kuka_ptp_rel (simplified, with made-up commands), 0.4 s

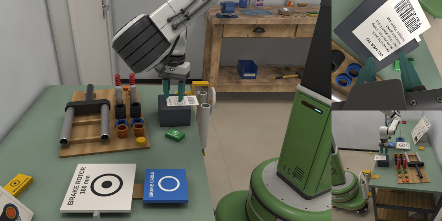R joints -15 63 122 128 -49 -85 14, 445 -204 113, 0 -1 -100, -69 72 0, 42. Torso joints 596. Base. Camera 840 590 558, -36 -79 -49, -91 42 0

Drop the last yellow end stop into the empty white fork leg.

PTP_REL {A1 -12.10, A2 7.09, A3 0.41, A4 -4.22, A5 -5.48, A6 7.51, A7 6.94}
